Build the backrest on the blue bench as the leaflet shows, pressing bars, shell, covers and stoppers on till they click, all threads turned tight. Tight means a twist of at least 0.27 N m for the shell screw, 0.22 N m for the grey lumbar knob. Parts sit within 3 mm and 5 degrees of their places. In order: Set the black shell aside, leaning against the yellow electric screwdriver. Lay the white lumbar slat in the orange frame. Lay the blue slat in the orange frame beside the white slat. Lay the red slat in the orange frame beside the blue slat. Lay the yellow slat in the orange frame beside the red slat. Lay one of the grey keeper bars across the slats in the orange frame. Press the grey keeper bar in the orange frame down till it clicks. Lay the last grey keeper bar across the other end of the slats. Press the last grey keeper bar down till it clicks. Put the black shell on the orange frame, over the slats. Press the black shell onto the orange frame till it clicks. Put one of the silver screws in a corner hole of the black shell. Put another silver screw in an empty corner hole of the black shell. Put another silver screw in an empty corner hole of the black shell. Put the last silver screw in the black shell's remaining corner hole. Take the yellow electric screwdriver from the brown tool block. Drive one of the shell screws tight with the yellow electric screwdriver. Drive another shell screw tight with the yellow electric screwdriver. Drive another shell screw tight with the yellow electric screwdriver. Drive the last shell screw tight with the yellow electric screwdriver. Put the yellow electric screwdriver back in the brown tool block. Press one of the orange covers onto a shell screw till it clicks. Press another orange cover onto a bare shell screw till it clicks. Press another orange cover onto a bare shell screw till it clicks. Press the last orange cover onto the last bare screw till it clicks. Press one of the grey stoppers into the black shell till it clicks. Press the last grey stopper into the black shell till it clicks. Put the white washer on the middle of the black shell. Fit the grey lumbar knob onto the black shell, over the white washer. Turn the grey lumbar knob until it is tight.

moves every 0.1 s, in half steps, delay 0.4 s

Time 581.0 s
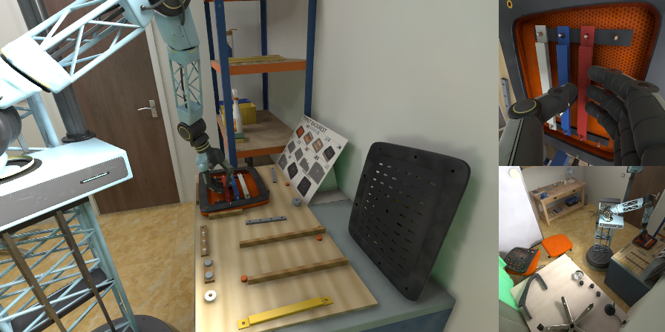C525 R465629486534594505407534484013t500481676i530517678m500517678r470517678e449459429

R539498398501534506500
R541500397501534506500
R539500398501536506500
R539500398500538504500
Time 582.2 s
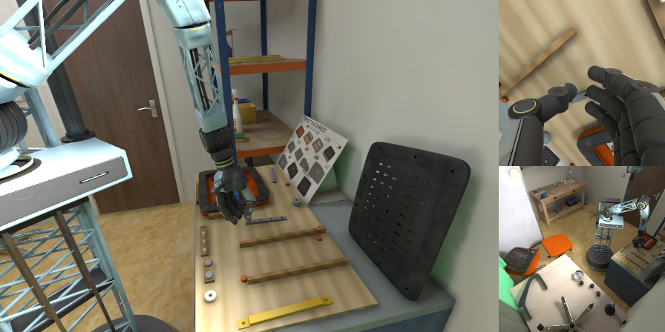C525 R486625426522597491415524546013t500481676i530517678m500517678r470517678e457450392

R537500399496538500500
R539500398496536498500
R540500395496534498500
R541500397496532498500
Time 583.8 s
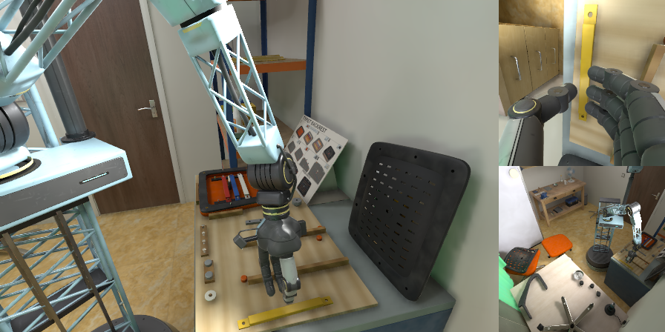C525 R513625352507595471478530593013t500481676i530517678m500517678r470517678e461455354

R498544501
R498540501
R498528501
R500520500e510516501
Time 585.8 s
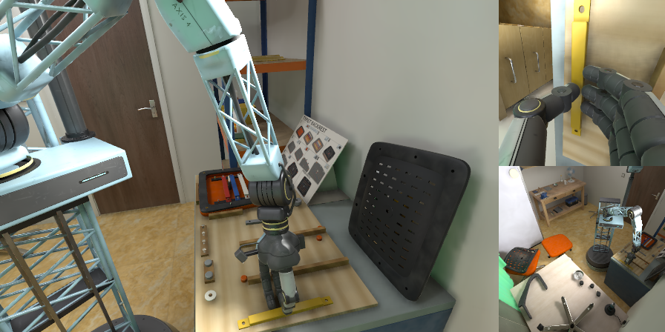C525 R512636352507595470478531592001t500485677i530510679m500510679r470509679e467463357

Rt500511496i500495498m500496499r500496499
hold
Rt500513495i500494497m500495498r500495498
R498502501
R498498501
R498490501
R499484498
R495474508500498500500
R488466526501494502500
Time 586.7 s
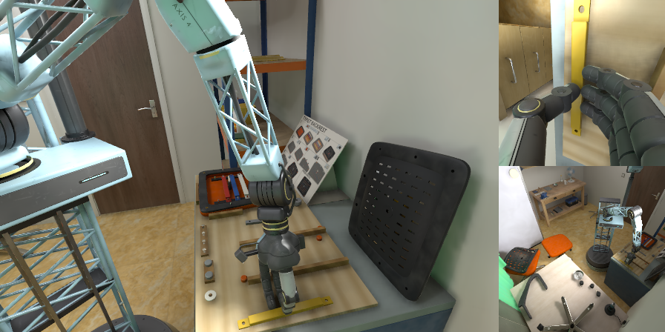C525 R512636352507595470478531592000t500485677i530509678m500509678r470509678e467463357

R476464554501488502500
R463472578504482502500
R455482597504478502500
R453486605504474502500e486478550
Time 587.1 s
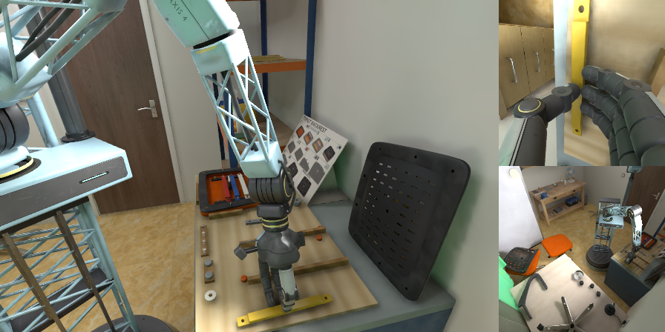C525 R512633352507595470477531592000t500485677i530508678m500508678r470509678e465461357

R450488604504470502500e486480550
R449488602504468502500
R452486603504466502500t500514494m500495498r500495498
R453486605504466502500
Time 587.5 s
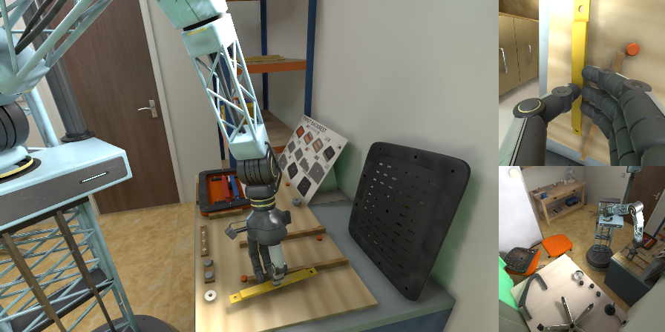C525 R506627367509596473467529590000t500485677i530508678m500508678r470509678e462454364

R451488601504464502500
R450488600504464502500
R453486600504462500500
R451486601503462498500
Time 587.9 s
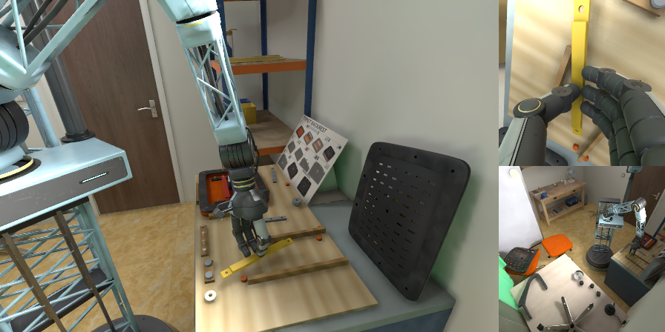C525 R497625388514597478447526581000t500486677i530508678m500508678r470509678e459449375

R451488601502462499500e483492550
R451488601502462499500e485496546
R454488599501462497500
R453488600501462497500
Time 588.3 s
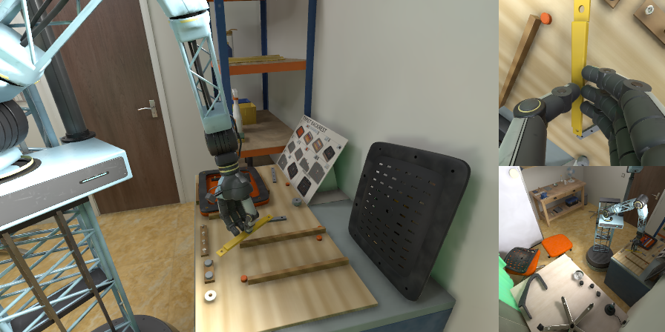C525 R487622409518597484428524565000t500486677i530508678m500508678r470509678e455446386

R452488603501462497500
R453486600501462495500
R451486601501464495500
R449486602499466494500
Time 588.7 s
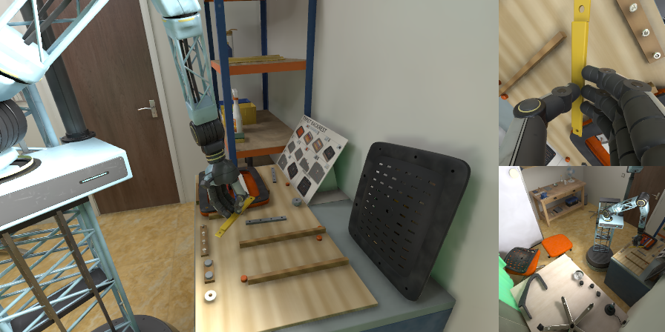C525 R478620430523597490414525544000t500486677i530508678m500508678r470509678e451445397

R452488603499466494500
R452488603499468494500
R452488603499470494500
R450490604499472494500
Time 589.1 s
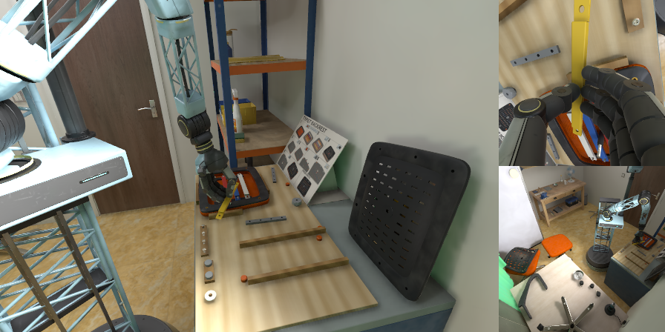C525 R469617451528596497406528520000t500486677i530508678m500508678r470509678e447444408

R453508598499474494500
R461536584500478496500
R472556559500486496500
R485566530
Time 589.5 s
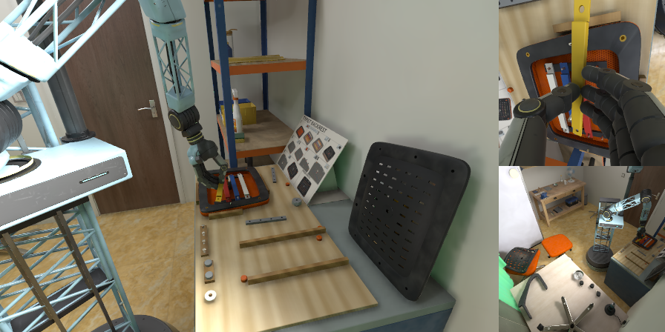C525 R460615472532595502405532498000t500486677i530508678m500508678r470509678e442445421

R495552508502498499500
R501528497
R501506497
hold
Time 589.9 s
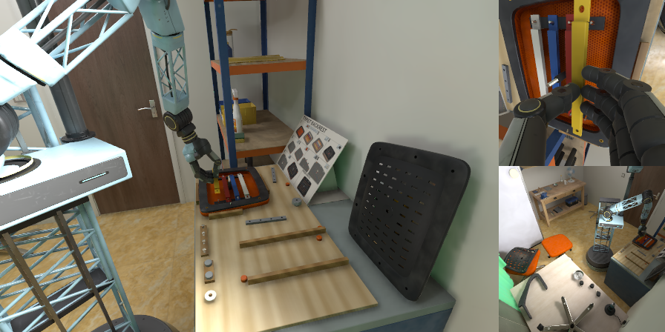C525 R452621490534594506408535483000t500486677i530508678m500508678r470509678e441453434

hold
R503500501499500505500
R504500502499500510500
R504502502501500509500
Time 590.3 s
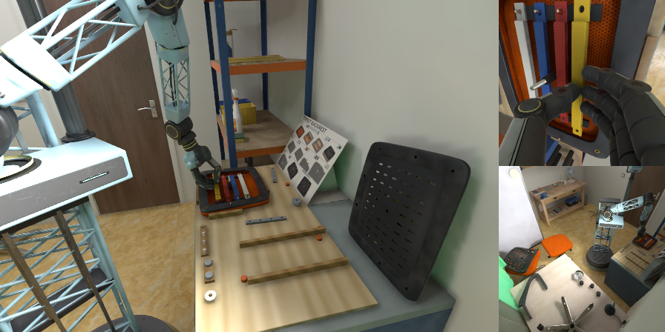C525 R452628491535594506408535482000t500486677i530508678m500508678r470509678e443459437

R500504500
R499508498
R499508498
R500508500
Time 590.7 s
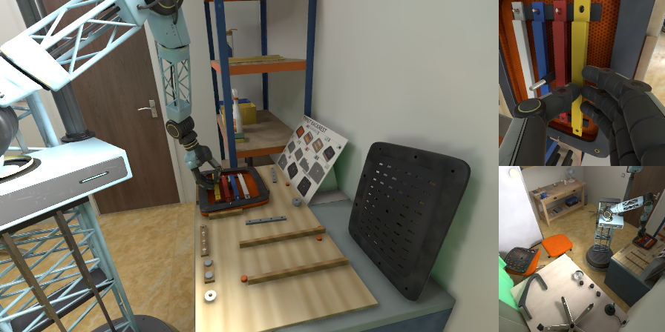C525 R452628491533594506407533482000t500486677i530508678m500508678r470509678e444459436

R500508500
hold
Ri500496499
hold
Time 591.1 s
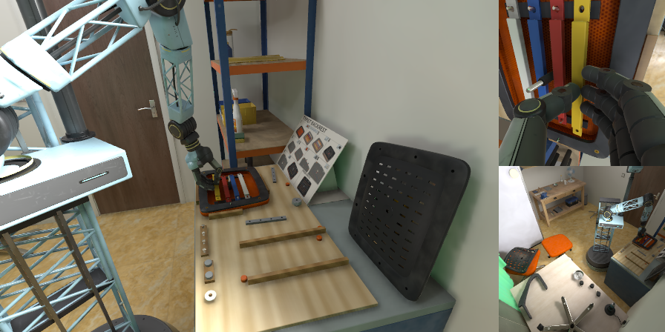C525 R452629491530595507406531482000t500486677i530508678m500508678r470509678e445460436

hold
hold
hold
R500502500
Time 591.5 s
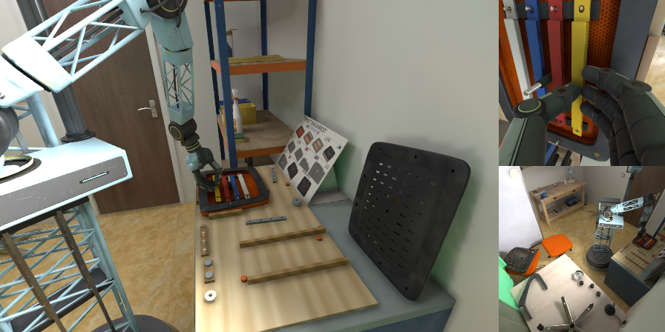C525 R452630491530595506406531482000t500486677i530508678m500508678r470508678e445461437

Rt500511496i500496499m500496499r500496499
R500502500t500504499i500499500m500499500r500499500
Rt500499500i500501500m500501500r500501500
hold
Rt500499500i500501500r500501500
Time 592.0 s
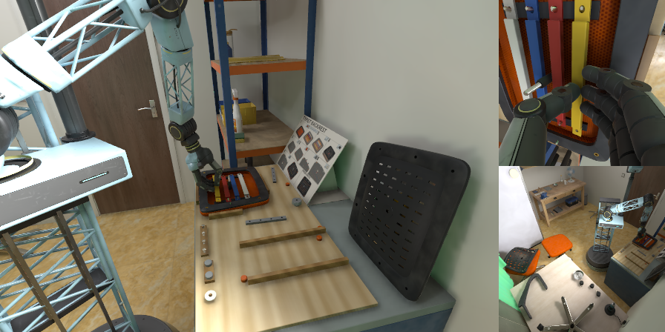C525 R452630491530595507406531482000t500486677i530508678m500508678r470508678e445461437

Rt500497500i500504500m500504500r500504500
Rt500495499i500507500m500507500r500507500
Rt500496499i500507500m500507500r500507500
hold
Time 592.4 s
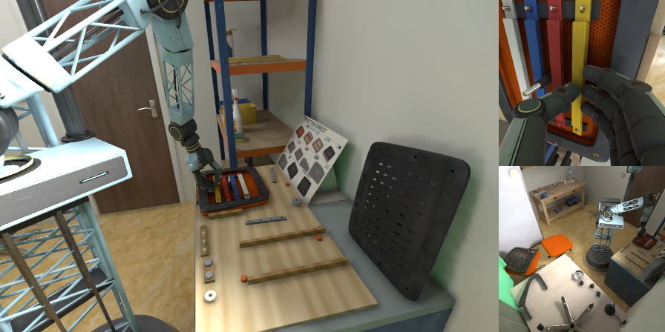C525 R452631491530595507406531482001t500485677i530509678m500509678r470509678e445461437

Ri500504500m500503500r500503500
R499502498i500504500m500503500r500503500
Rm500503501
R502500499i500504501m500503501
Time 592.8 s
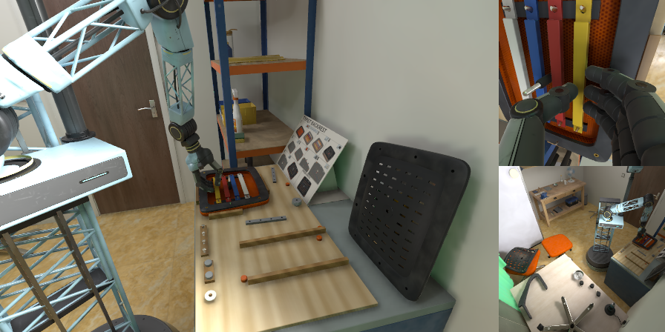C525 R452631491530595507406531482008t500482677i530513678m500513678r470513678e445461437

Ri500504501m500504501r500503501
R503498501i500504501m500503501
hold
Ri500503501m500502501
Ri500502501m500500501r500499500
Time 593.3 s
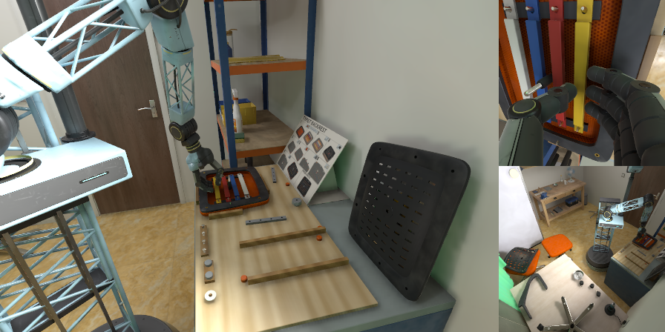C525 R453630491530595507406530482013t500481676i530516677m500516678r470517678e445461436

hold
Ri500501501m500499500
R500484500t500502499m500498499
R500456500t500501500i500499500r500499500e489468478
R512434505504512502500i500498500
R529428513509534507500
R548442522514554512500
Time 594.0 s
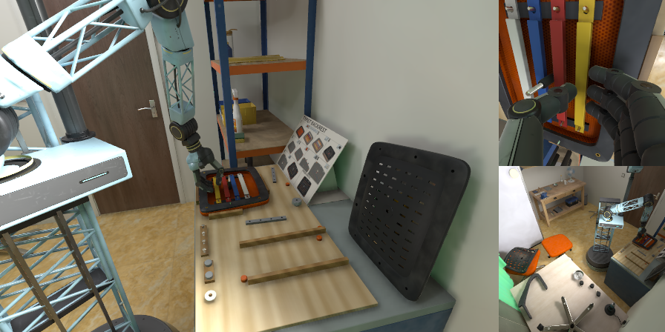C525 R453630491530595507406530482014t500481676i530518678m500518679r470517678e445461436

R561466529516566516500
R565486531516574516500
R563498532516576516500
R560502530516576516500
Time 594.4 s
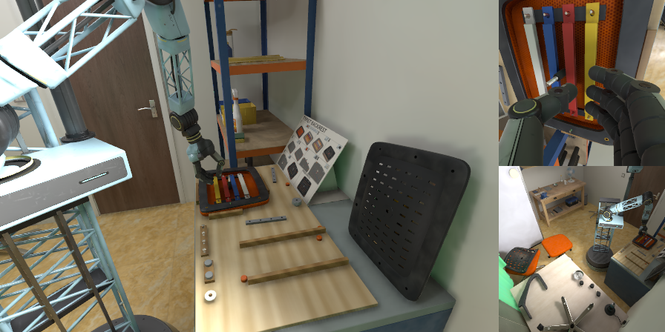C525 R455619492529595507405529492012t500481676i530517679m500517678r470517678e443453430

R557506525515576514500
R555506526514578515500e531538493
R551506528511578514500e530540496
R552506525509578515500
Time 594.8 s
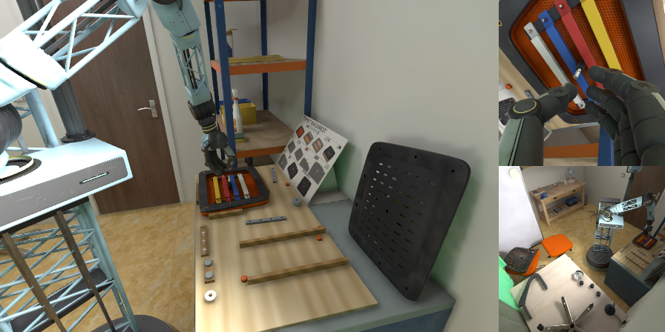C525 R467615498523597505409519536012t500481676i530517679m500516678r470516678e448455425

R553506522508578514500
R551506523508578514500
R549506524505578513500
R549506524503578512500
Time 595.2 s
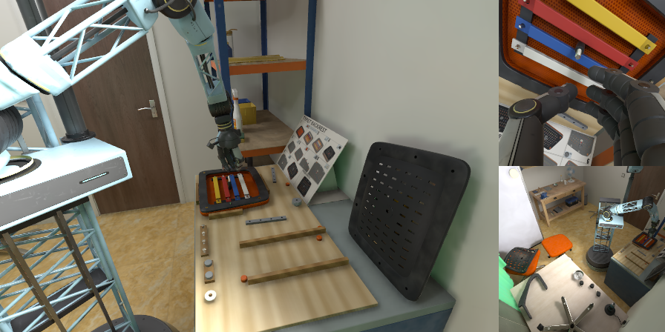C525 R479616504514599504446504584012t500481676i530517679m500516678r470516678e455463424

R549506524501578513500
R551506523501578513500
R552506525498578513500
R553506527497578511500
